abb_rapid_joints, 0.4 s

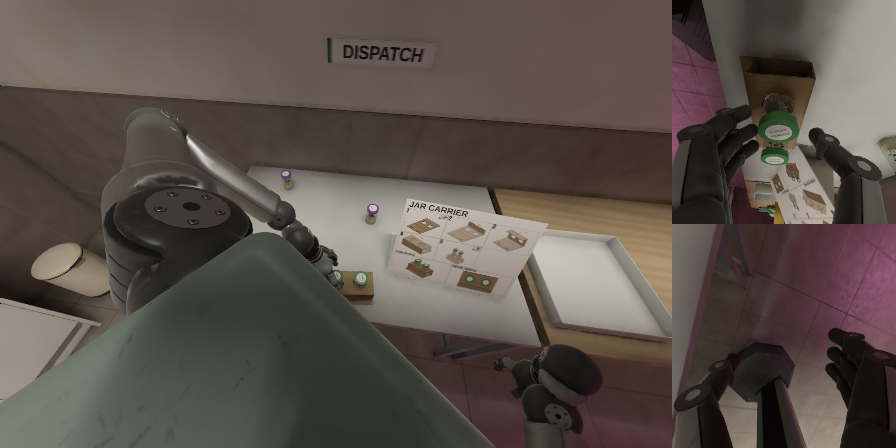R joints -2 25 -25 116 24 -111 120, 410 -277 125, 1 -25 -97, -45 -87 22, 101, tips 0 -60 145, 23 58 147, 0 58 147, -23 58 147. L joints 57 81 -113 130 -18 -29 -26, 313 271 106, 27 -28 -92, 72 70 0, 58, tips 0 38 145, 23 -44 147, 0 -38 147, -23 -37 147. Torso joints 900. Base. Head 45 54. Camera 105 53 816, 41 41 -82, 71 -70 0
T_ROB_R: MoveAbsJ [-1.5,25.1,-24.9,115.6,24.3,-111.0,119.6], vmax, fine, tool0;
T_ROB_R: g_MoveTo 100.6;
T_ROB_R: Set_thumb [0.0,-60.4,144.9];
T_ROB_R: Set_index [23.0,57.9,146.8];
T_ROB_R: Set_middle [0.0,57.8,146.7];
T_ROB_R: Set_ring [-23.0,57.7,147.0];
T_ROB_L: MoveAbsJ [57.0,81.2,-113.1,129.6,-18.1,-28.9,-26.3], vmax, fine, tool0;
T_ROB_L: g_MoveTo 58.3;
T_ROB_L: Set_thumb [0.0,38.3,145.2];
T_ROB_L: Set_index [23.0,-43.9,147.2];
T_ROB_L: Set_middle [0.0,-37.7,146.8];
T_ROB_L: Set_ring [-23.0,-36.8,146.8];
Set_torso [900.0];
Set_base [0.0,0.0,0.0];
Set_head [45.3,54.5];

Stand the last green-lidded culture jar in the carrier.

T_ROB_R: MoveAbsJ [-1.4,25.0,-24.9,115.4,24.3,-111.0,119.6], vmax, fine, tool0;
T_ROB_R: Set_thumb [0.0,-60.4,145.1];
T_ROB_R: Set_index [23.0,57.8,146.7];
T_ROB_R: Set_middle [0.0,57.4,146.9];
T_ROB_R: Set_ring [-23.0,57.2,147.0];
T_ROB_L: MoveAbsJ [62.9,92.7,-106.0,140.8,-33.1,-26.0,-19.4], vmax, fine, tool0;
T_ROB_L: g_MoveTo 69.1;
T_ROB_L: Set_thumb [0.0,44.3,145.2];
T_ROB_L: Set_index [23.0,-42.9,147.2];
T_ROB_L: Set_middle [0.0,-42.7,146.8];
T_ROB_L: Set_ring [-23.0,-42.8,146.8];
